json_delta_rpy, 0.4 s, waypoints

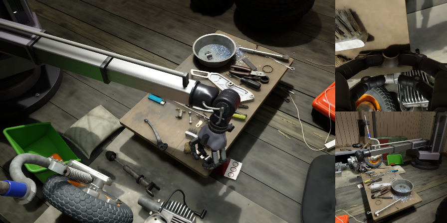R 858 596 10, 11 -36 -93, 96 29 0, 20, tips 18 -18 131, 18 18 131, -18 18 131, -18 -17 131. Camera 1398 327 1033, -60 18 -78, 39 92 -8

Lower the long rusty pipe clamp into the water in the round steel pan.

{"arm": {"position": {"x": 0.1, "y": 0.1, "z": -0.1}, "grip": 0.18, "thumb": {"thumb_x": 0.0, "thumb_y": -3.0, "thumb_z": 0.0}, "index": {"index_x": 0.0, "index_y": -1.0, "index_z": 0.0}, "middle": {"middle_x": 0.0, "middle_y": -8.1, "middle_z": 0.0}, "ring": {"ring_x": 0.0, "ring_y": 8.0, "ring_z": 0.0}}}
